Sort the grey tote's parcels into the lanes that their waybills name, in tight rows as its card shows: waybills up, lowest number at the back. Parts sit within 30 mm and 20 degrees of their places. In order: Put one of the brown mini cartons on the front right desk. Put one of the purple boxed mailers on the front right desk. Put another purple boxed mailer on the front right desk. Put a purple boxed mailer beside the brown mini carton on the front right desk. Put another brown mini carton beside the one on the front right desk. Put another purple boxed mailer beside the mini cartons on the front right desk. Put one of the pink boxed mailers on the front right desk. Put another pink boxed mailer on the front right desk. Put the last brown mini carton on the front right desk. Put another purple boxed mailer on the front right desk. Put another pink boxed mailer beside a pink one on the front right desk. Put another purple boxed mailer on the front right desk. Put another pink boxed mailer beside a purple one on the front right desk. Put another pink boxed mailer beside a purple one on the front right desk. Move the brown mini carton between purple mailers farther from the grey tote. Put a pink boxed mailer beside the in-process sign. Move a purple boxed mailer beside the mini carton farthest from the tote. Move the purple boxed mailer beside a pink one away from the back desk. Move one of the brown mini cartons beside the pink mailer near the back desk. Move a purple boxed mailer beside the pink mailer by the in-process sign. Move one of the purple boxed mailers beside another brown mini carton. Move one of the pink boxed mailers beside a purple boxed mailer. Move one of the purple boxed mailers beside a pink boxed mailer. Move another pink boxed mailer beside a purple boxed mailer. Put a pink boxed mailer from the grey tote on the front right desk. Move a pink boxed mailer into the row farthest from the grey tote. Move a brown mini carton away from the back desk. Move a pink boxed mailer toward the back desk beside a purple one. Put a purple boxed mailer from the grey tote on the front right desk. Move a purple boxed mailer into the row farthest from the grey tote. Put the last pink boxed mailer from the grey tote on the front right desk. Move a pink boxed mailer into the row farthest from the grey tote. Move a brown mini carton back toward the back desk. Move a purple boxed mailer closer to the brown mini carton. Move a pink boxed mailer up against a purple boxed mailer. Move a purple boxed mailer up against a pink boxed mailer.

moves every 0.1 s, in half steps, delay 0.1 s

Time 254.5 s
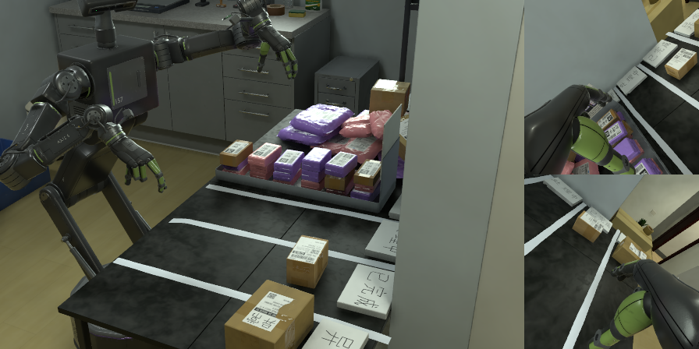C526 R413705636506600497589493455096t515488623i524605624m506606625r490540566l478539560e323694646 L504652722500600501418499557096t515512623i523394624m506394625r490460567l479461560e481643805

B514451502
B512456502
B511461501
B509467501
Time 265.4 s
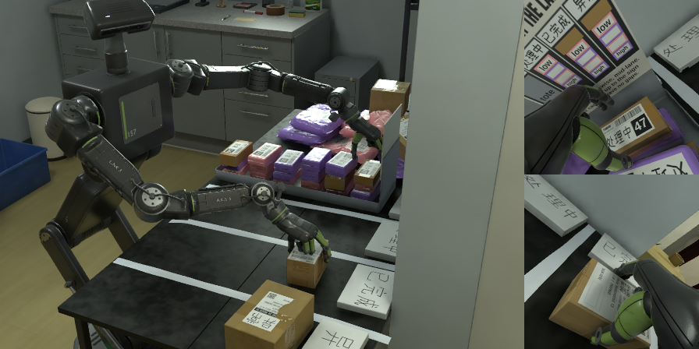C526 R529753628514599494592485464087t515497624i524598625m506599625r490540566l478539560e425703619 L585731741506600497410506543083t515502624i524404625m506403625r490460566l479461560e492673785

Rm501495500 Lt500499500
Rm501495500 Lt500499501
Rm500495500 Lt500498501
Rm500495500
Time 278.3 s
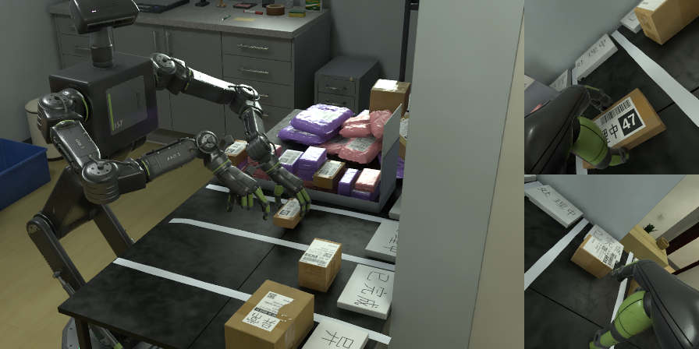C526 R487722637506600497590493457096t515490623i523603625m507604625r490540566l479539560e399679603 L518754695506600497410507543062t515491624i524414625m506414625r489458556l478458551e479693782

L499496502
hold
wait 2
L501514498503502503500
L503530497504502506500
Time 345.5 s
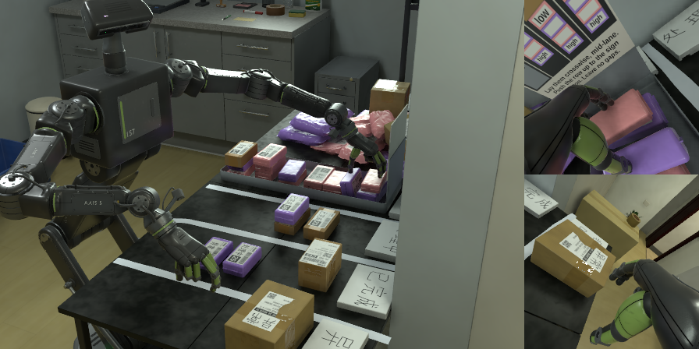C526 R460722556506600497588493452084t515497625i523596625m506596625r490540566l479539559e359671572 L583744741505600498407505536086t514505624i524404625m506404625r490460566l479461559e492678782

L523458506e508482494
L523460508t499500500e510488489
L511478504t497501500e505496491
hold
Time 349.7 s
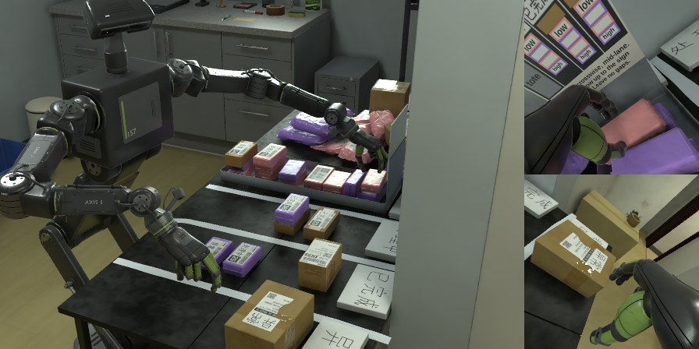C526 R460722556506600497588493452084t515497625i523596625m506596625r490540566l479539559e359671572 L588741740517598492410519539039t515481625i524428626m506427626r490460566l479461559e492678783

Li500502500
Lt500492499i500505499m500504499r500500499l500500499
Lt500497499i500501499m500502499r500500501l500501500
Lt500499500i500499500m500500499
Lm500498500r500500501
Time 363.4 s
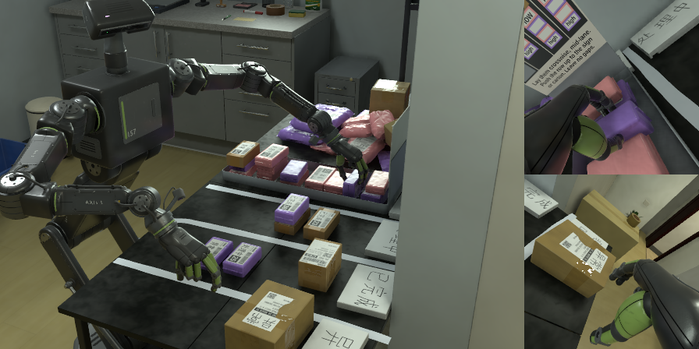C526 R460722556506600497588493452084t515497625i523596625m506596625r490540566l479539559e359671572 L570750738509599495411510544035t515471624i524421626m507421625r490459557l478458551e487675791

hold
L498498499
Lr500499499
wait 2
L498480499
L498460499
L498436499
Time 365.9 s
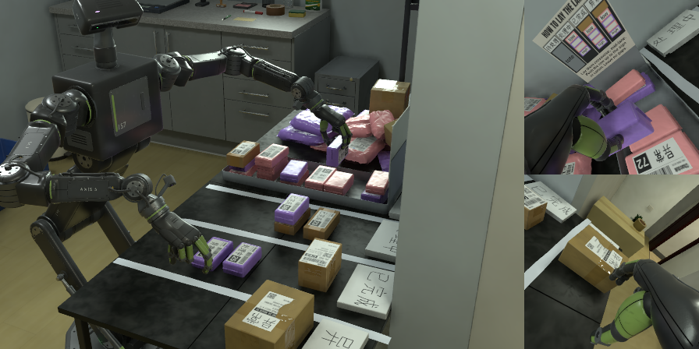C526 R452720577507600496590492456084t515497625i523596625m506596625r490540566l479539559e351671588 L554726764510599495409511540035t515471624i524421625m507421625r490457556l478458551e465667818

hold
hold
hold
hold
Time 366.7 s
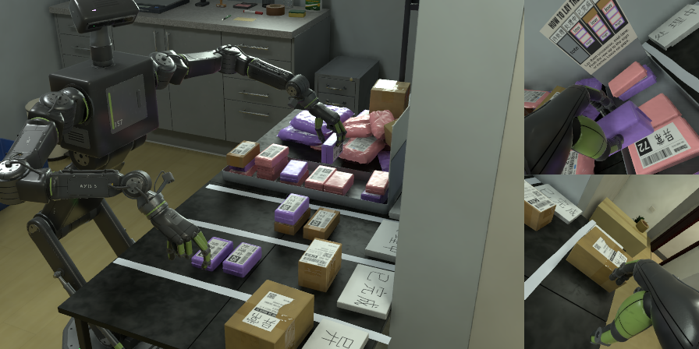C526 R453721578506600497590493457084t515497625i523596625m506596625r490540566l479539559e351671588 L554727765510599495409511540035t515471624i524421625m507421625r490457556l478458551e465667818

hold
L477494481498500493500
L452490460494500485500
L433488443490502480500
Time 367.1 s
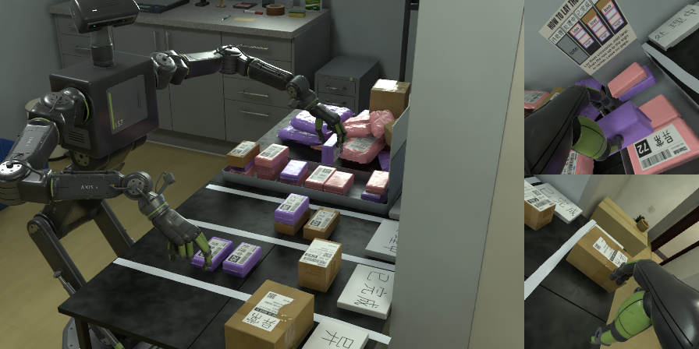C526 R453722577506600497590493457084t515497625i523596625m506596625r490540566l479539559e351671588 L551727762513599494409514540035t515471624i524421625m507421625r490457556l478458551e463666820

L422488431489502477500
L419492423490502475500
L419494421488502475500
L421496424488502475500
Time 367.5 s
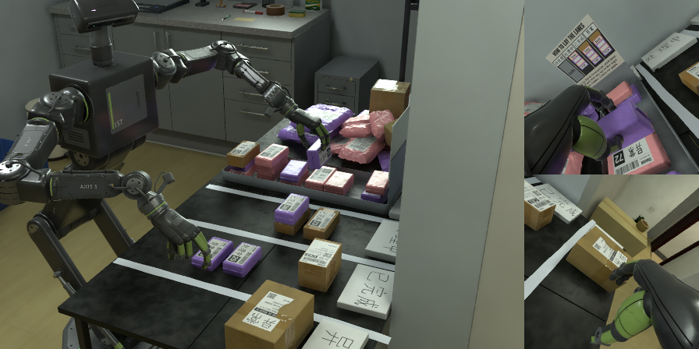C526 R453722577506600497590493457084t515497625i523596625m506596625r490540566l479539559e351671588 L536725747530595487414532539035t515471624i524421625m507421625r490457556l478458551e459665823

L420498426488500475500t504472489i498515497
L421504424488500475500
L421512424488502475500
L422522426488502475500
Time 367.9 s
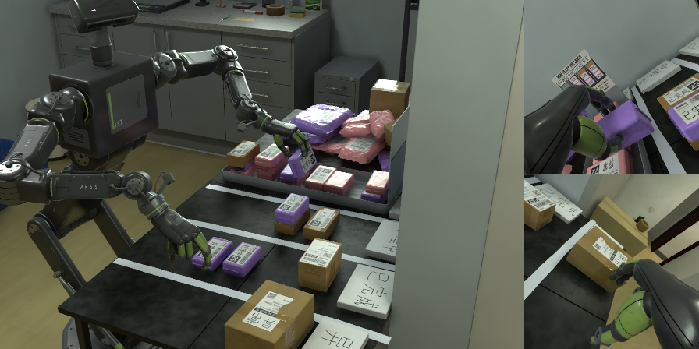C526 R453722577506600497590493457084t515497625i523596625m506596625r490540566l479539559e351671588 L519725730547586478422551536035t516471624i523421625m507421625r490457556l478458551e462674820

L423530429490502475500e516586453
L425536430490502475500
L427538430490502475500
L431550436491502478500
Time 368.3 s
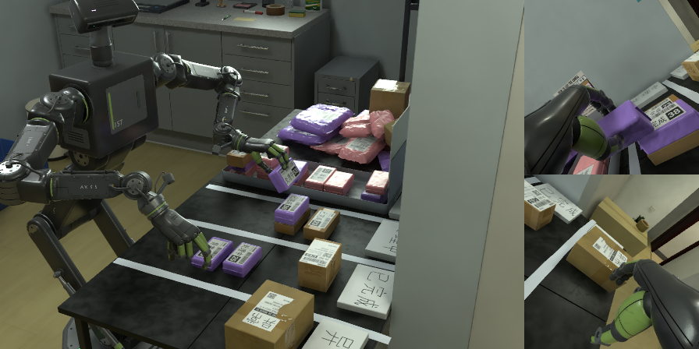C526 R453722577506600497590493457084t515497625i523596625m506596625r490540566l479539559e351671588 L502733712563572470435569531035t516471624i523421625m506421625r490457556l478458551e463695808

L441556446492500480500
L461562467494500487500e482562456
L481562487e488534473
L498538499
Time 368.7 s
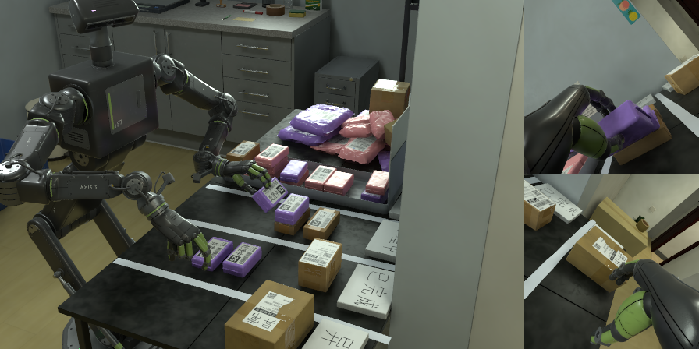C526 R453722577506600497590493457084t515497625i523596625m506596625r490540566l479539559e351671588 L494746704569564467442577528035t516471624i523421625m506421625r490457556l478458551e459709798

L499512502
Lt501472489
hold
L499498502
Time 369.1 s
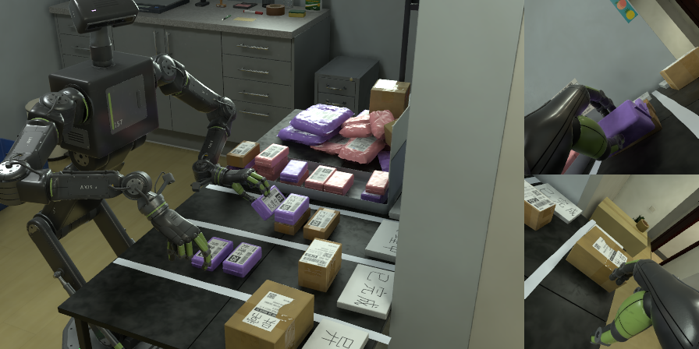C526 R453722577506600497590493457084t515497625i523596625m506596625r490540566l479539559e351671588 L494748704569564467442576528035t516471624i523421625m506421625r490457556l478458551e459710798

hold
L501498503
L501500504
hold
L499498502
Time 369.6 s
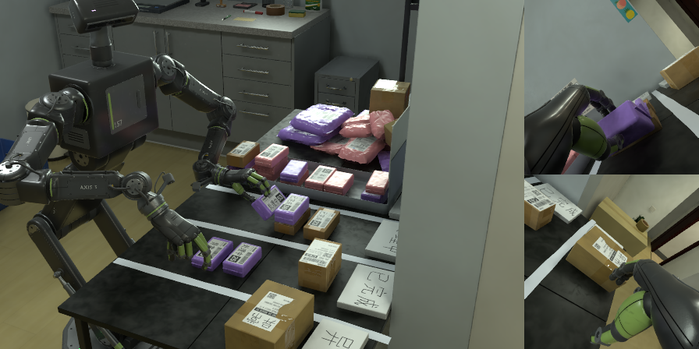C526 R453722577506600497590493457084t515497625i523596625m506596625r490540566l479539559e351671588 L494748704569565467442576528035t515471624i523421625m506421625r490457556l478458551e459710798

hold
hold
L499508502
L499518502
L497524501
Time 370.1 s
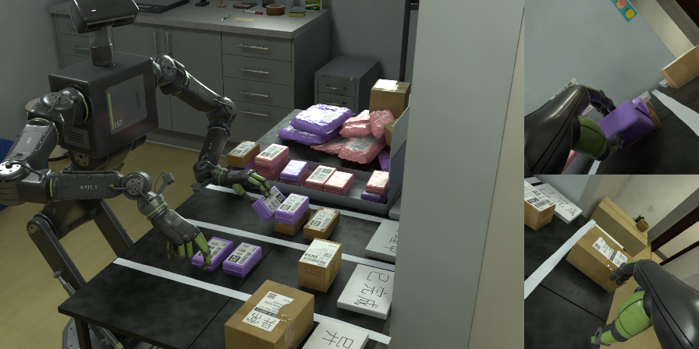C526 R453722577506600497590493457084t515497625i523596625m506596625r490540566l479539559e351671588 L494750704569565467442576528035t515471624i523421625m506421625r490457556l478458551e458710798

L497522501
L497520501
L499518502
L499516504
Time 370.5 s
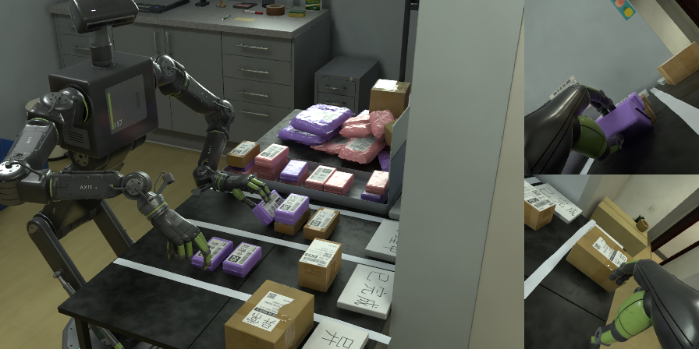C526 R453722577506600497590493457084t515497625i523596625m506596625r490540566l479539559e351671588 L494753704570563467443577527035t515470624i523420625m506420625r490457556l478458551e457712797

hold
Lt502474490
hold
Lt502480493i500513498m499513497
Lt500493499i500504500m500505500
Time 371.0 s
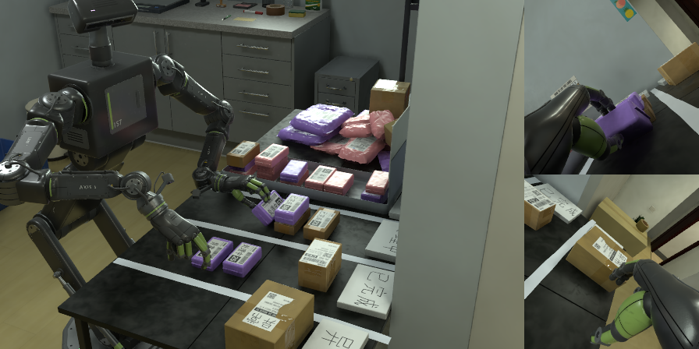C526 R453722577506600497590493457084t515497625i523596625m506596625r490540566l479539559e351671588 L493754704570563467443578527035t515470623i524420625m506420625r490457556l478458551e457712797

Lt500501500i500499500m500499500
Lt500503500i500497500m500497500
Lt500505500i500495500m500495500
Lt500522500i500487500m500487500r500501504l501502502
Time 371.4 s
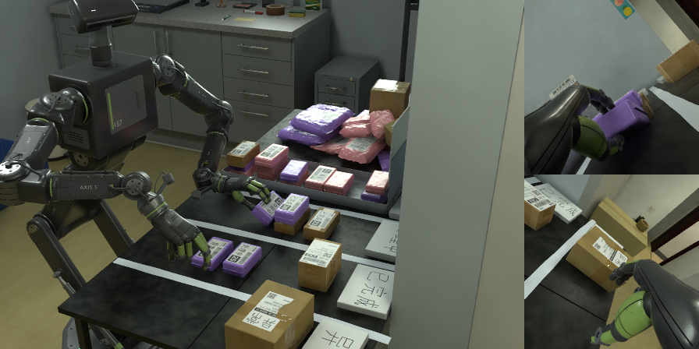C526 R453722577506600497590493457084t515497625i523596625m506596625r490540566l479539559e351671588 L494755704569564467442577528042t514474624i524417625m506417625r490457556l478458551e457712797

Lt501523500i500490500m500490500l501503503
Lt501517500i500497500m500497500r500502507l500502505
Lt501508499i500505500m500505500r500501504
Lt500503500l500500502
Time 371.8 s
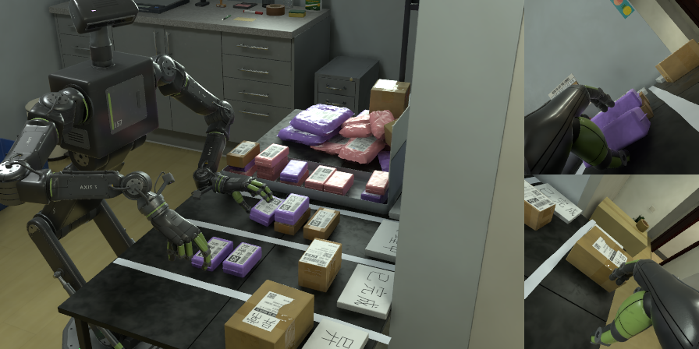C526 R453722577506600497590493457084t515497625i523596625m506596625r490540566l479539559e351671588 L494755704569564467442577528071t515495624i524410625m506410625r490459562l478461556e457712797

Lr500500502l501500502
hold
Lt500501500r500500502
Lr500500502l500500502
hold
Lt499500500
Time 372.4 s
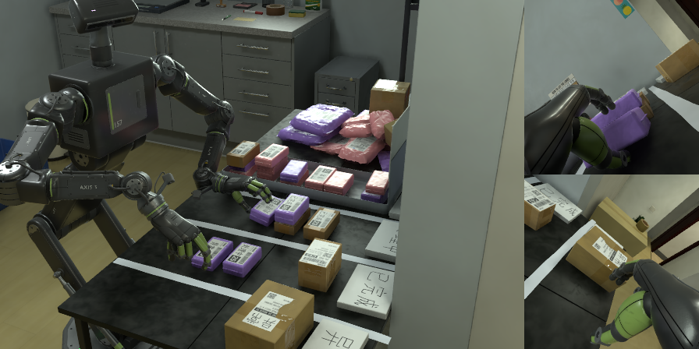C526 R453722577506600497590493457084t515497625i523596625m506596625r490540566l479539559e351671588 L494755704569565467442576528067t515495624i524413625m506413625r490459566l479461559e457712797

hold
hold
Lt500499500
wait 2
L495498502
L489498507t500499500
L485498507
L484498509
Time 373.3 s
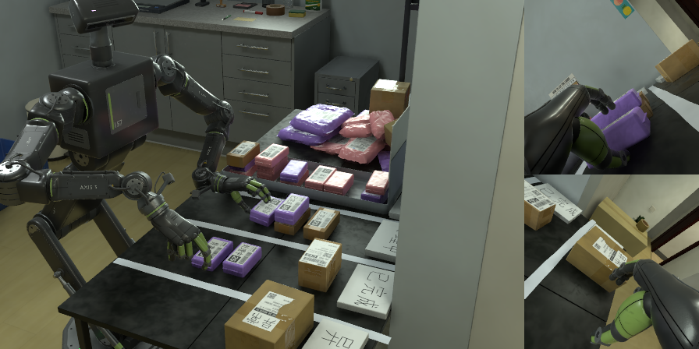C526 R453722577506600497590493457084t515497625i523596625m506596625r490540566l479539559e351671588 L492755705569565467442576528067t515494624i524413625m506413625r490459566l479461559e456712797

L484498509
L486498510
L484496509
L484492509501500503500
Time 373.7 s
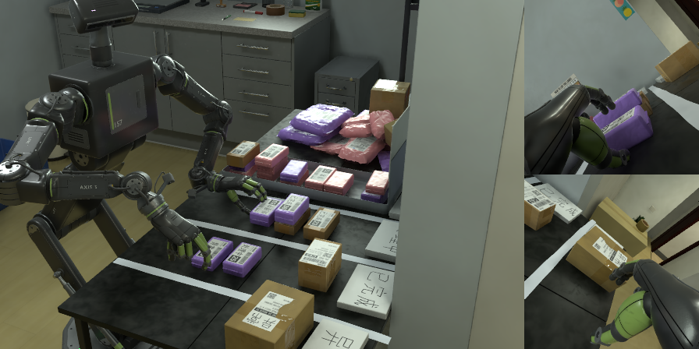C526 R453722577506600497590493457084t515497625i523596625m506596625r490540566l479539559e351671588 L489755706569564467442576528066t515494624i524413625m506413625r490459566l479461559e455713799

L492476506505500510500
L499458502509500518500e521472512
L508448496512500525500
L512448496515500531500
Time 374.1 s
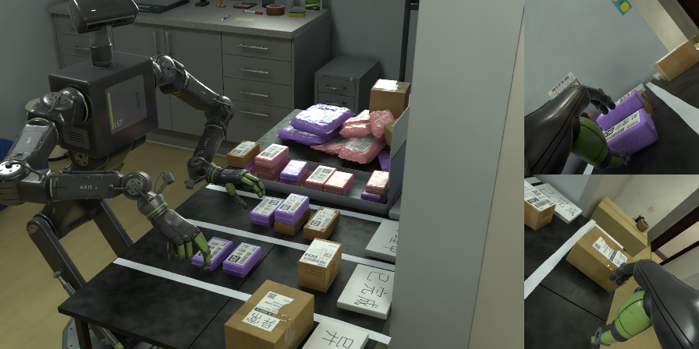C526 R453722577506600497590493457084t515497625i523596625m506596625r490540566l479539559e351671588 L488747707558577473431564533066t515494624i524413625m506413625r490459566l479461559e459708801

L515450494515500531500
L513454494513500530500
L513462494510500525500
L510470495510500520500
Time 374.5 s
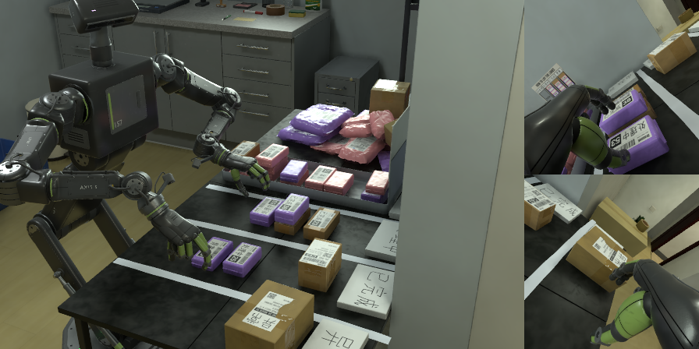C526 R453722577506600497590493457084t515497625i523596625m506596625r490540566l479539559e351671588 L490739706543588479421547538066t515494624i524413625m506413625r490459566l479461559e465701801

L504484499
hold
hold
L499498502
Lt500505500i500495500m500495500
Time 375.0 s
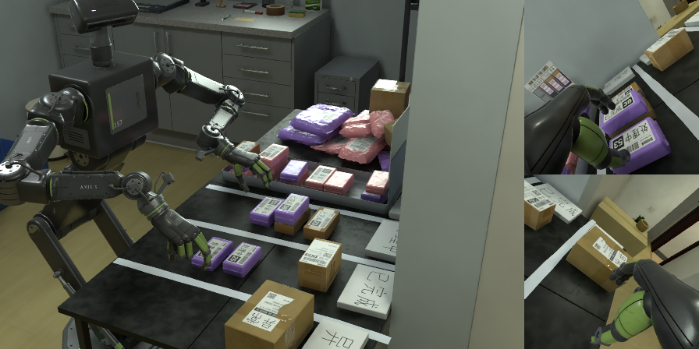C526 R453722577506600497590493457084t515497625i523596625m506596625r490540566l479539559e351671588 L491738705538590482418543539066t515494624i524413625m506413625r490459566l479461559e466700800

Lt500509500i500491500m500491500
hold
Li500496500
hold
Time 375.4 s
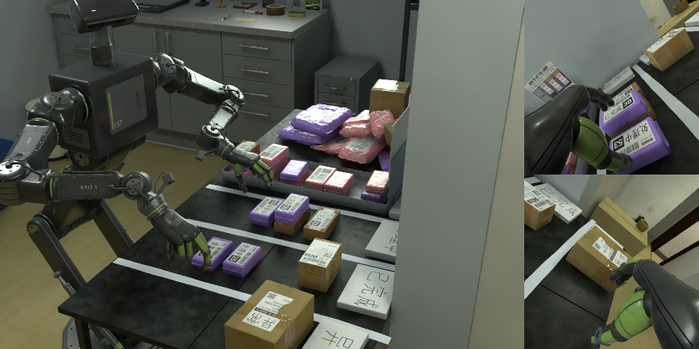C526 R453722577506600497590493457084t515497625i523596625m506596625r490540566l479539559e351671588 L491738705539590482419543539084t515503624i524404625m506404625r490459566l479461559e466700800

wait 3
B504499499
B514496495
B528492490
B538489487
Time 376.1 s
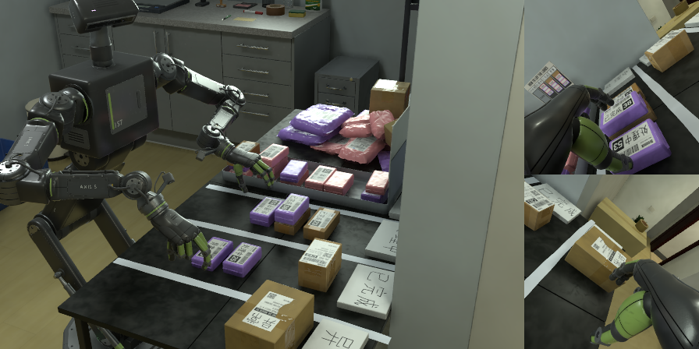C526 R454720573507600496589492455084t515497625i523596625m506596625r490540566l479539559e353671584 L494737700539590481419543540084t515503624i524404625m506404625r490459566l479461559e472700794

L507504492501500503500 B541488487
B536489488
B525493491
hold
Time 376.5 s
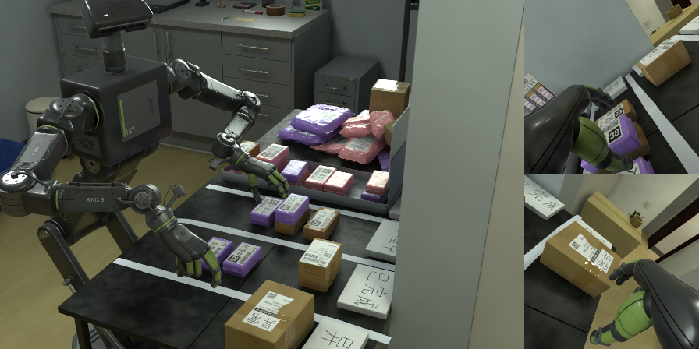C526 R461723557505600497588494452084t515497625i523596625m506596625r490540566l479539559e359671573 L505738683537591480420541543084t515503624i524404625m506404625r490459566l479461559e485700779

hold
hold
hold
hold
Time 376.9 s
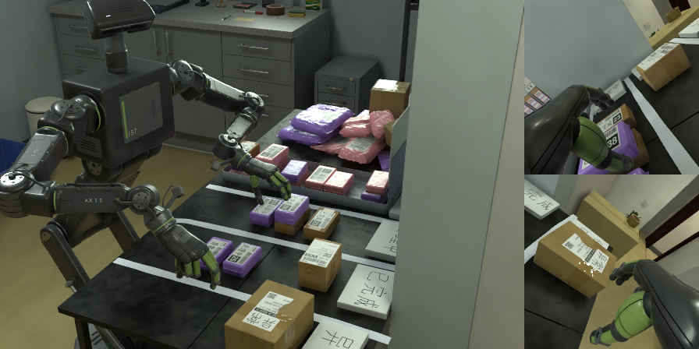C526 R459721558506600496588493452084t515497625i523596625m506596625r490540566l479539559e359671573 L504737684537591480420542543084t515503624i524404625m506404625r490459566l479461559e485700780

hold
hold
hold
hold
